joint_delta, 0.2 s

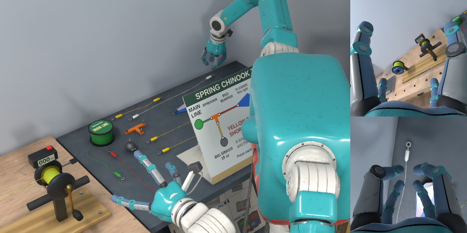R joints 24 113 -80 82 -55 30 48, 217 -788 90, 15 -23 -96, -12 96 -24, 26, tips 0 -20 123, 20 0 123, 0 20 123, -20 0 123. L joints 6 56 33 130 -75 56 -102, 393 322 431, 66 -75 -7, -74 -67 5, 126, tips 0 73 123, 73 0 123, 0 -73 123, -73 0 123. Torso joints 529. Base. Camera 278 1261 1258, 4 -82 -57, -100 -3 -3

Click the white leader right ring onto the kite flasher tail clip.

R491436475384655534402499t500500500i500500500m500500500r500500500 L500499501500500500499500 B500500500
